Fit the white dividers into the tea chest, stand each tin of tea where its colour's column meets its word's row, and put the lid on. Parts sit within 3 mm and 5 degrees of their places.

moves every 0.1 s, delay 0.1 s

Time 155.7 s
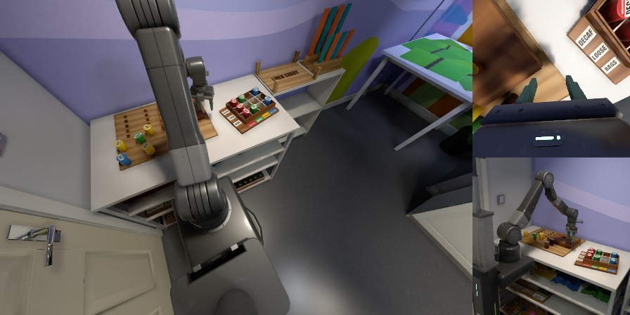C559 R447653422501600503599500489058e449529356

R447499481499500500500
R447499481
R447500482
R447500482
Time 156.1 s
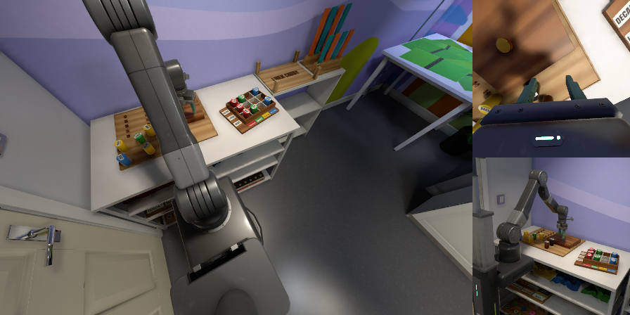C559 R424653414501600502599499489058e438528350

R447500482499500501500
R447499481
R448499482
R448499482
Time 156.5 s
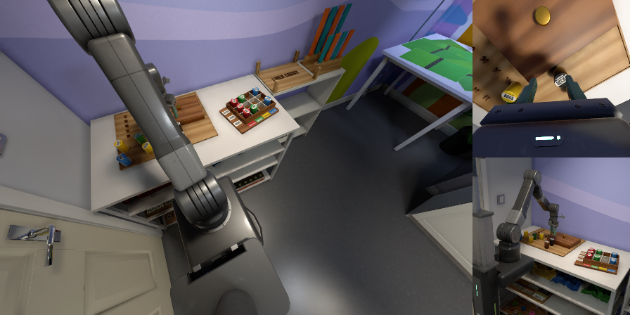C559 R401653406501600501599499489058e427529345

R448499482
R449501482
R455505484499500501500
R464508488
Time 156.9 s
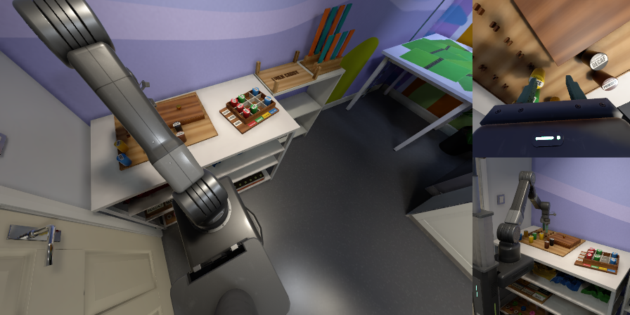C559 R379654399501600501599499489058e416532340

R479511493
R491510496
R499506499
hold
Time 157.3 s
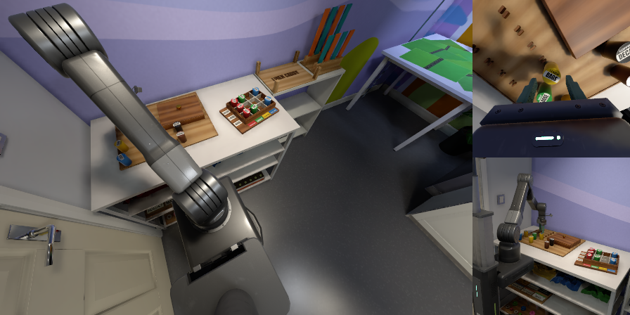C559 R371658396500600500599499489058e409536340

hold
R501499499
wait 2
R502499500
hold
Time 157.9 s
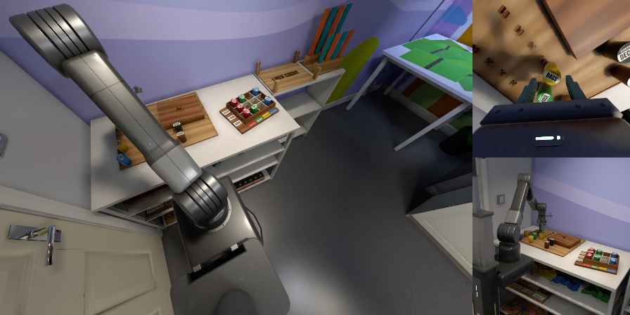C559 R371658396500600500599500489058e409537340

R502500500
hold
hold
hold
R501507500
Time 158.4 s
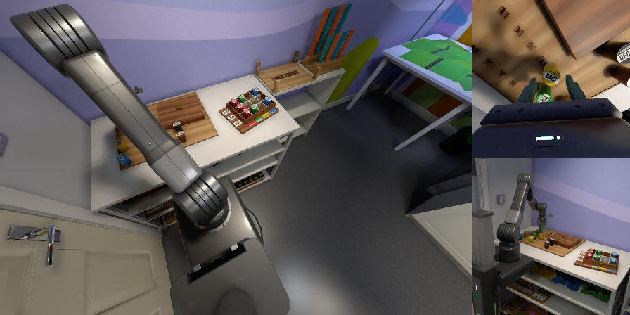C559 R371659396500600500599500489058e409537340

R501515500
R502517500
R502513499
R501507499
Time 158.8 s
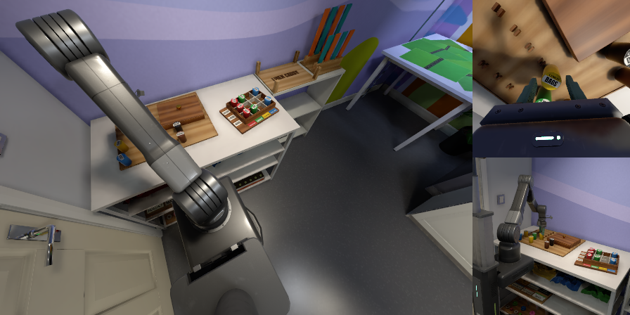C559 R371664397500600500599500489058e407539342

hold
hold
R501499499500500500460
R501499499500500500460
R501499500500500500460
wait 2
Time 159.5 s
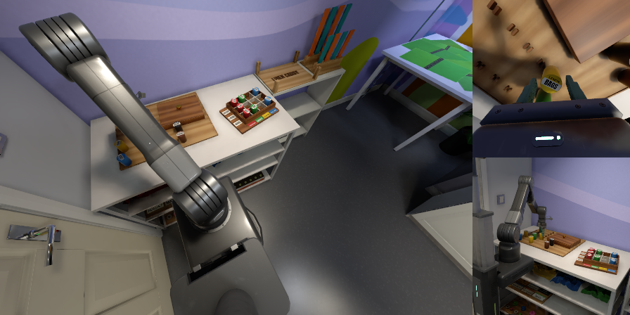C559 R371666397500600500599500489058e407541342

hold
hold
hold
R501499499500500500460
hold
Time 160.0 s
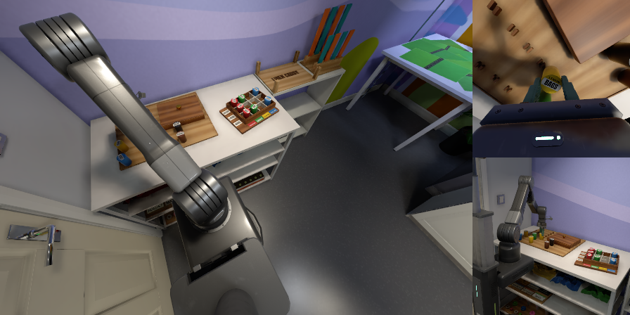C559 R371666397500600500599500489040e407541342

hold
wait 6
R501492499
R502483500
R508470502
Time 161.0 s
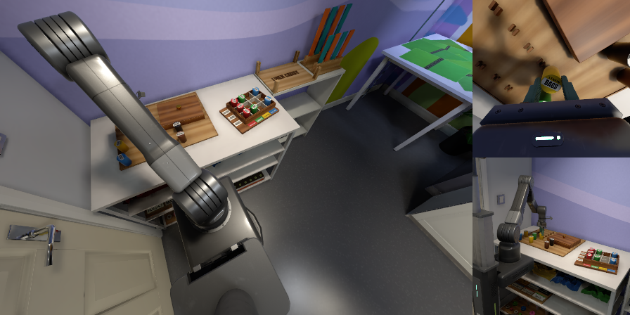C559 R371664396500600500599500489040e407540342

R517461504
R531462508
R542469511
R548477514
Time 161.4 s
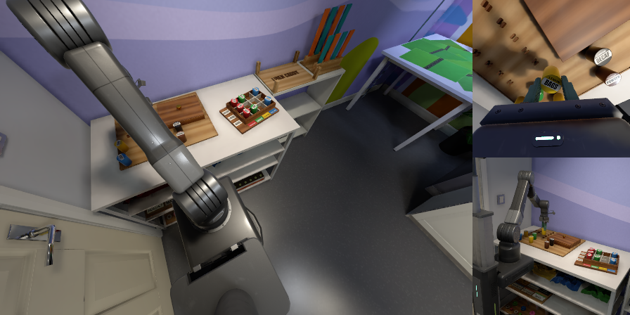C559 R380649399500600500599500489040e415531339

R551484514
R553490515
R554493515
R554496515
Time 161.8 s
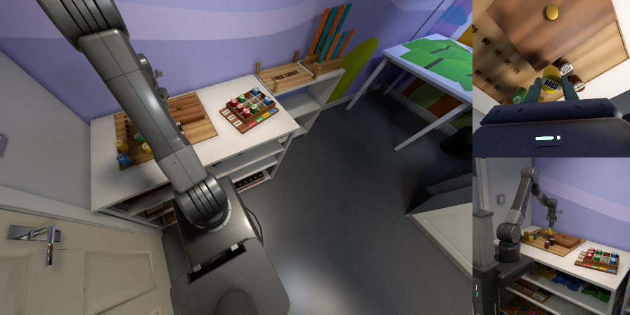C559 R405643407500600500599500489040e430524341

R553498515
R553499514
R553499515
R553499515
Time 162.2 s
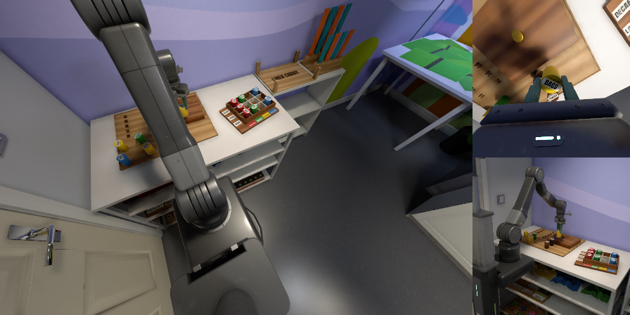C559 R425642413500600500599500489040e438523344

R553499515
R553499515
R553499515
R553499514
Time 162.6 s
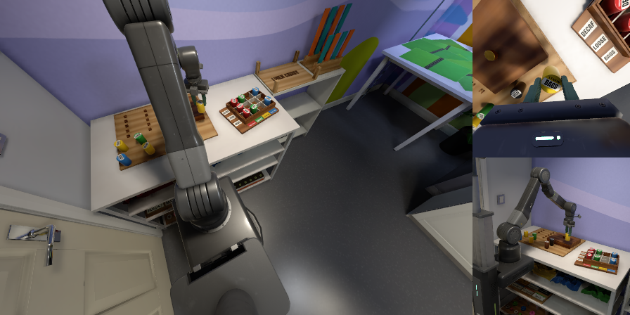C559 R447642420500600500599500489040e449523349

R553499514
R553499514
R553499514
R553499514
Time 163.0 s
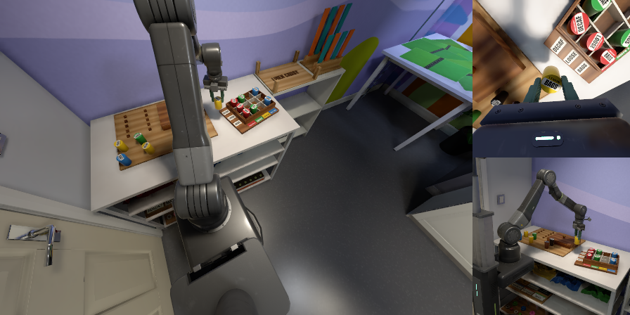C559 R470642427500600500599500489040e459526354

R552499515
R552499515
R552499514
R553499514
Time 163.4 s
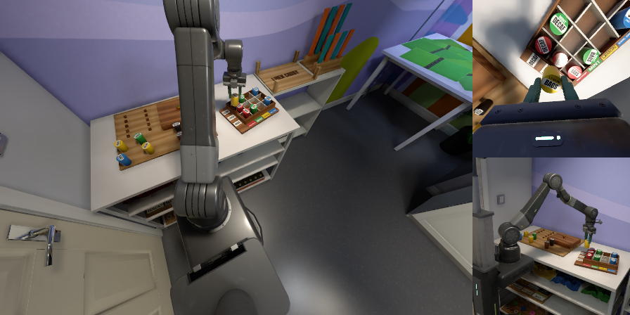C559 R493642433500600500599500489040e471530359

R552499514
R552499514500500499500
R551499514
R545501513
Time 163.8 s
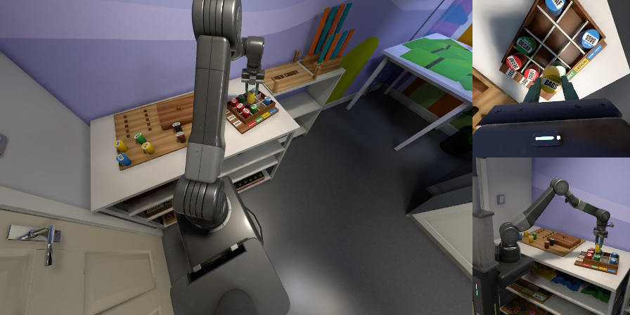C559 R515642440500600499599500489040e482537365

R537504510
R522508505
R509509501
R502505500
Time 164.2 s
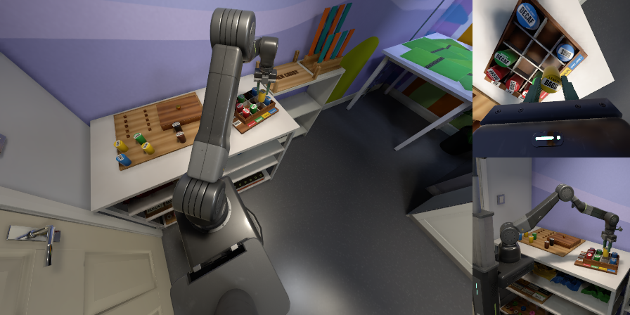C559 R528645444500600500599500489040e490545370

R500501499
hold
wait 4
R498499498
hold
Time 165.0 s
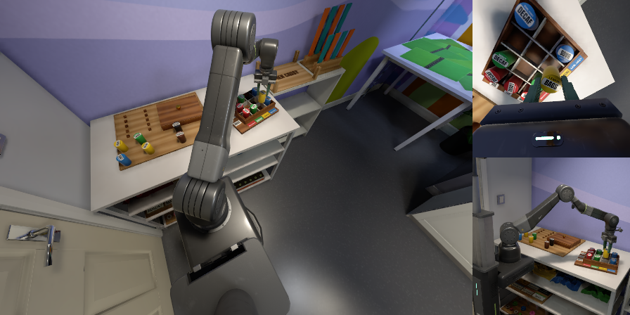C559 R529646444501600500599499489040e491546370

hold
hold
R500507499
R501517499
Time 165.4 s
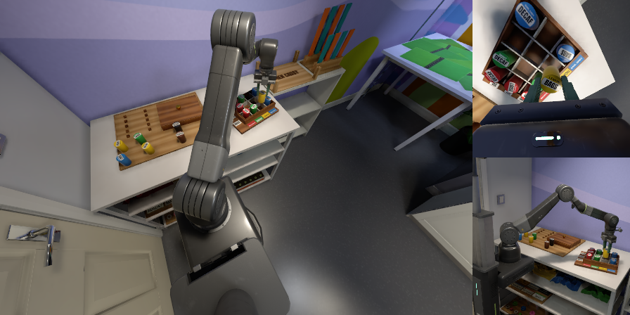C559 R529646444501600500599499489040e491546370

R501527499
R500530499
R500528499
R500521499
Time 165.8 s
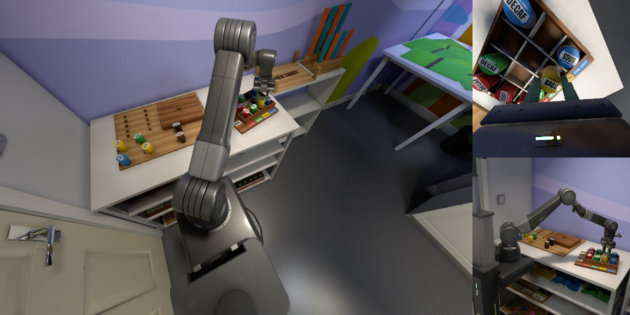C559 R529658444501600499599499489040e492551373

R500513499
R499506499500500500518
R499502498
hold
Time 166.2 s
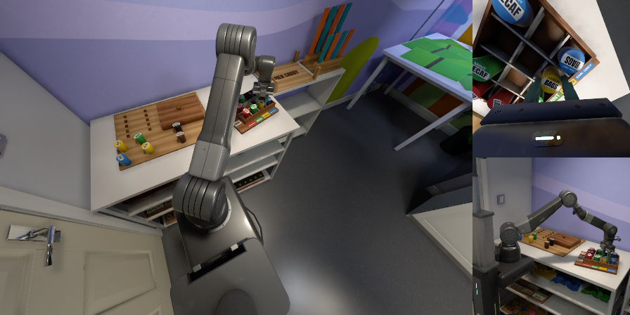C559 R529664445501600499599499489040e492554376

hold
hold
hold
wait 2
R500491499
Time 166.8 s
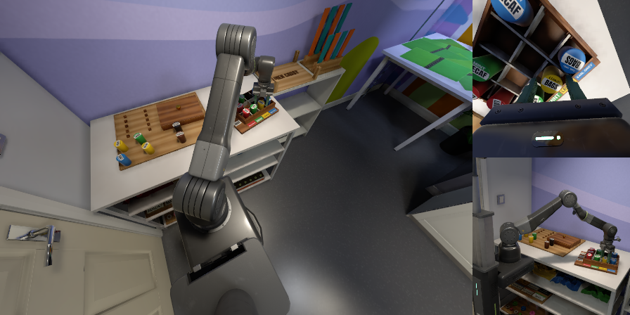C559 R529664444501600499599499489058e492555376

R499483499
R495476497
R488474493
R473480485
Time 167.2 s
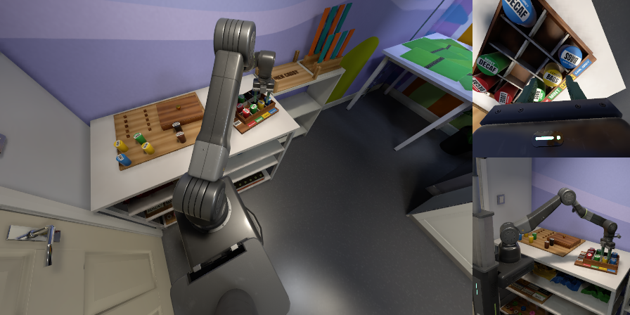C559 R528657444501600500599499489058e491551374

R459490478
R451496474
R449498473
R449499473
